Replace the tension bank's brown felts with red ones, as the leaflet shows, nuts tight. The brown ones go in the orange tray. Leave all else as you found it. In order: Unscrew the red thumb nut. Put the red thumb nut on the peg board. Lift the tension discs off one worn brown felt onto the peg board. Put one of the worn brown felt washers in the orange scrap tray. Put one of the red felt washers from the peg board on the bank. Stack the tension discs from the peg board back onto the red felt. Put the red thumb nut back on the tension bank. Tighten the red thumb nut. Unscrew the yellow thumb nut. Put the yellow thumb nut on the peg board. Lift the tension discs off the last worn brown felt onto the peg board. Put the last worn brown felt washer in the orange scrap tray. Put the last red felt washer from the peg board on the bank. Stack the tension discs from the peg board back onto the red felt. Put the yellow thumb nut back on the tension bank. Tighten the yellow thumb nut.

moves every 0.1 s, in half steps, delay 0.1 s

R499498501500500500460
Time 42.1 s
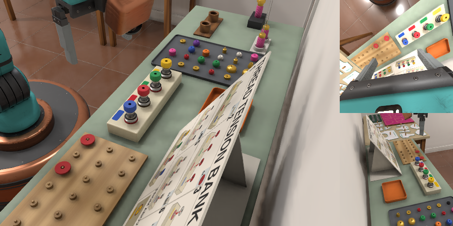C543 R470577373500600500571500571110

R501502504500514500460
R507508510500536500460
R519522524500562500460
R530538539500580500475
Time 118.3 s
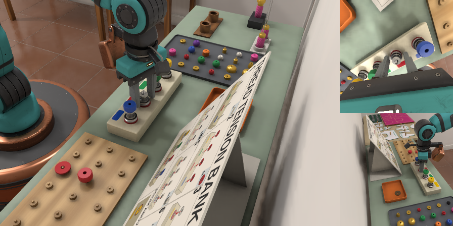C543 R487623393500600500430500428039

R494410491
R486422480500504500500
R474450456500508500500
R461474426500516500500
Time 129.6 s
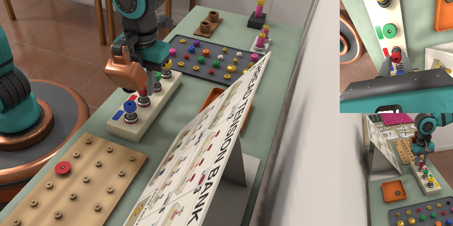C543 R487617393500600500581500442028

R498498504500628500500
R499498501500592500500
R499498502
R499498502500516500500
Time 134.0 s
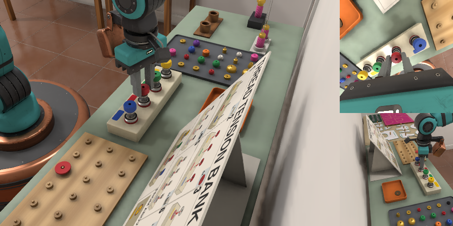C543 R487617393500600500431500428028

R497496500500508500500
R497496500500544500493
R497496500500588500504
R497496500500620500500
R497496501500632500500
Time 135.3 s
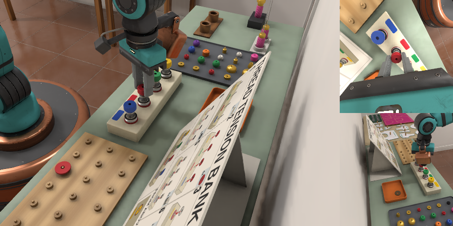C543 R487617393500600500453500588028

R496496500500636500500
R496496501500636500500
R496496500500636500500
R496496501500634500500
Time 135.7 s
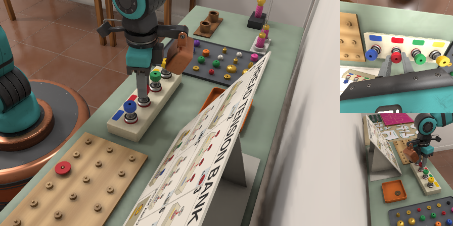C543 R488617393500600500521500598028

R496496502500634500500
R497496502500634500500
R496496501500636500500
R496496502500636500500
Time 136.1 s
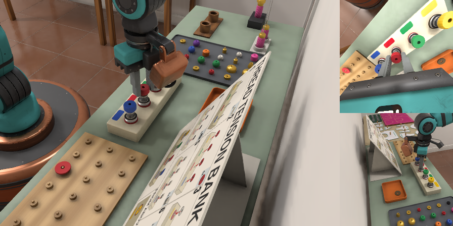C543 R487617393500600500584500554028

R497496501500636500500
R498496502500634500500
R498496502500634500500
R498496500500634500500
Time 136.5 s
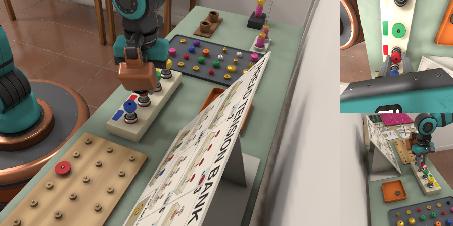C543 R487617393500600500597500477028

R498496501500636500500
R498496501500628500500
R499496501500592500500
R499496502500548500500
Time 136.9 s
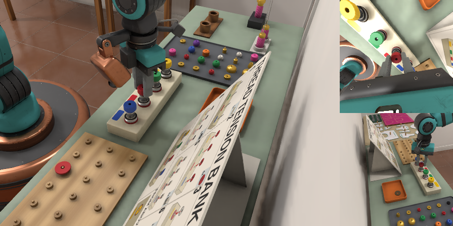C543 R487617393500600500553500415028

hold
hold
hold
R497496501500500500515
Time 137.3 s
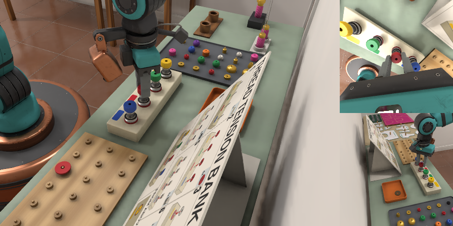C543 R487617393500600500534500406028

R497496501500500500509
hold
hold
R498498499500492500500
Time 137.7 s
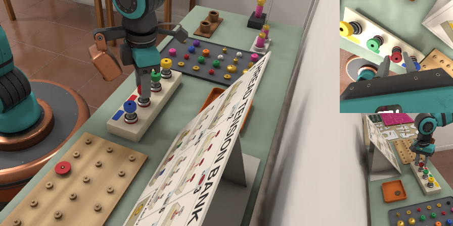C543 R487617393500600500534500406037

R498498499500456500500
R498498499500414500500
R499498502500380500500
R499498502500368500500
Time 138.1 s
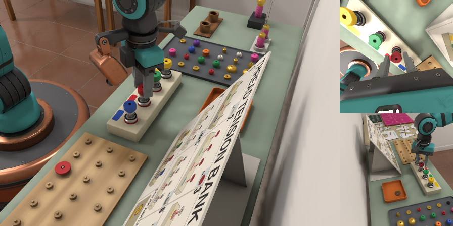C543 R487617393500600500560500420037

R499498501501364499500
R497498500502364499500
R497498499499364498500
R498498500500366498500
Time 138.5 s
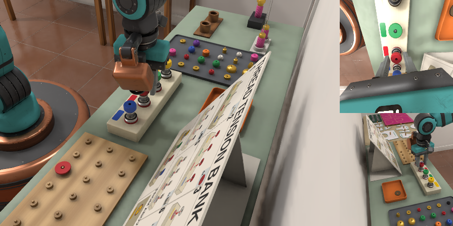C543 R487617393500600500600500496037

R498496502500366498500
R498496502500366500500
R497498501500364500500
R497498501500364500500
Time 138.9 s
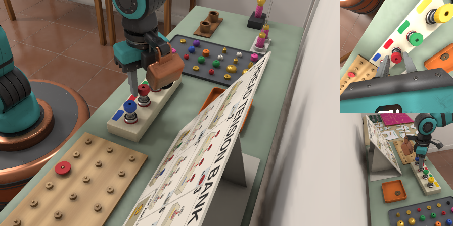C543 R487617393500600500573500568037

R497498500500364500500
R497498500502366499500
R498498501502366499500
R498498500502366500500
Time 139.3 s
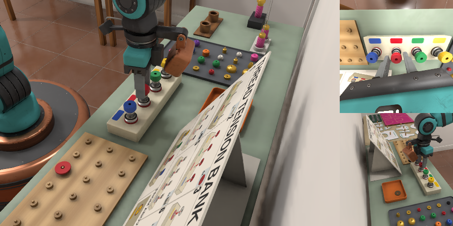C543 R487617393500600500502500600037

R500498500500364500500
R498496500500364500500
R498498499500366500500
R497498501500366500500
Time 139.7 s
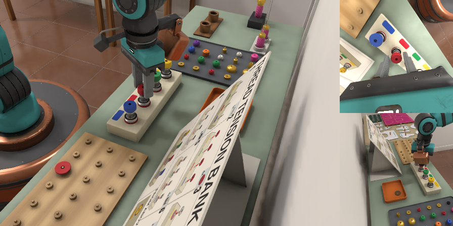C543 R487617393500600500430500571037

R499498501500366500500
R498498501500364500500
R498496501500364500500
R498498500502364500500
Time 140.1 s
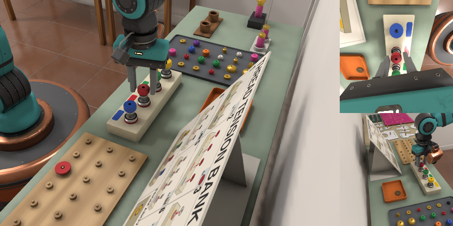C543 R487617393500600499400500510037

R498498500502366500500
R498498500500374500500
R497498501500410500500
R499496502499452502500
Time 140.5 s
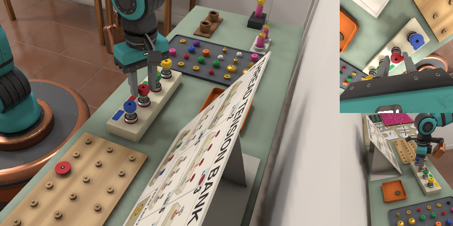C543 R487617393500600500422500438037

hold
R500498500500498500485
hold
hold
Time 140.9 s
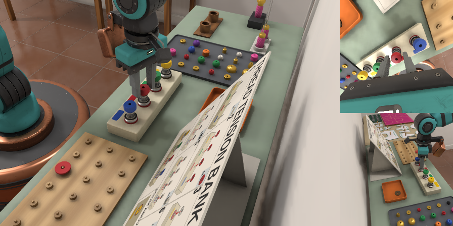C543 R487617393500600500430500428028

hold
R497498500500508500500
R497498500500544500493
R497498500500586500500
R497498500500620500504
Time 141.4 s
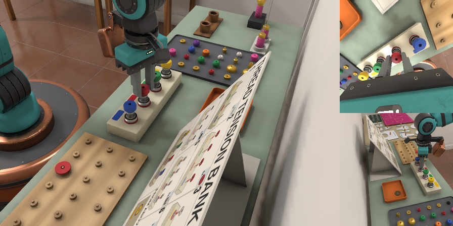C543 R487617393500600500426500433028

R497498501500632500500
R497498501500636500500
R498498502500636500500
R498498500500636500500
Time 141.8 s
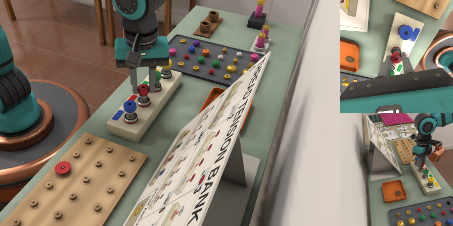C543 R487617393500600500400500509028

R498498500500634500500
R498498501500634500500
R498498501498634501500
R497498500499636501500
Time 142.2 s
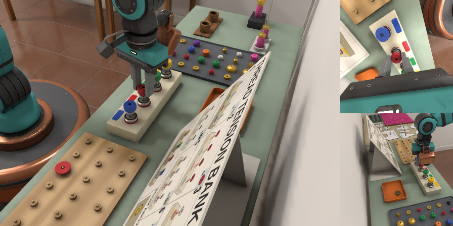C543 R487617393500600500436500577028

R497498501500636500500
R497498501500636500500
R498498502500634500500
R498498500500634500500
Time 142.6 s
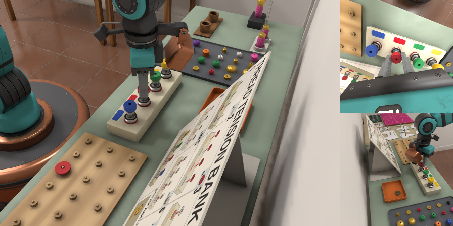C543 R487617393500600500511500599028

R498498500500634500500
R498498501500636500500
R498498501500636500500
R497498500500636500500
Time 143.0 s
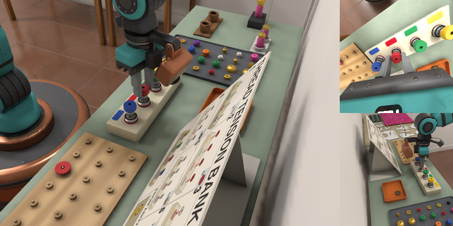C543 R487617393500600500579500562028

R497498501500634500500
R497498501500634500500
R498498500500634500500
R498498500500636500500
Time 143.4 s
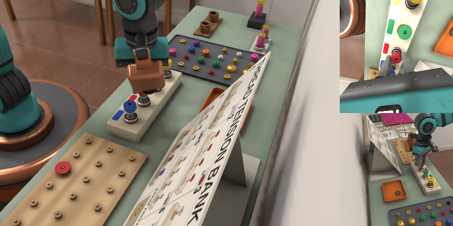C543 R487617393500600500600500497028

R498498500500636500500
R498498501500636500500
R497498500500628500500
R497498500500590500500
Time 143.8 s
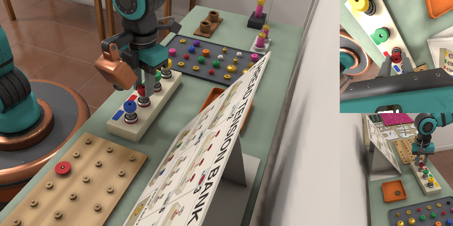C543 R487617393500600500560500420028

R497498501500548500500
hold
hold
hold
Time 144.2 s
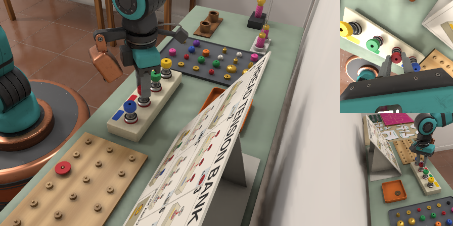C543 R487617393500600500534500406028

R497498501500500500514
R497498501500500500509
hold
hold
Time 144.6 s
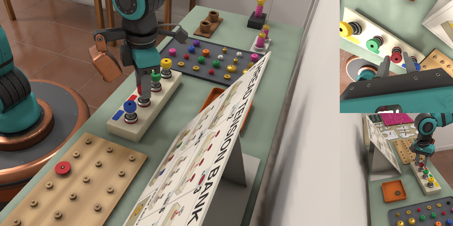C543 R487618393500600500533500406037

R498496499500492500500
R498496499500456500500
R498496499500412500500
R497498501500380500500
